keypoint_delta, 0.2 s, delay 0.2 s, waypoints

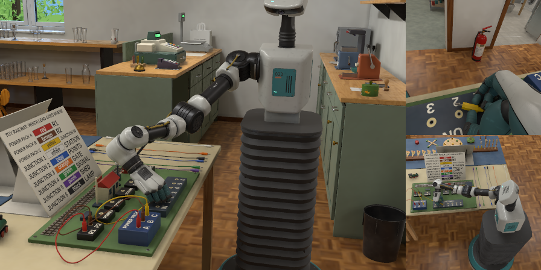R -115 623 1459, 32 91 27, 66 -1 -75, 3, tips 18 33 106, 18 58 108, 6 43 74, -10 40 66, -21 39 59. Base. Camera 1416, 1 26 96, 100 -2 0

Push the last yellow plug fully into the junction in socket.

R500502501502500497496500503t501504498i501497498m500500497r500500497l501500497 B500500500
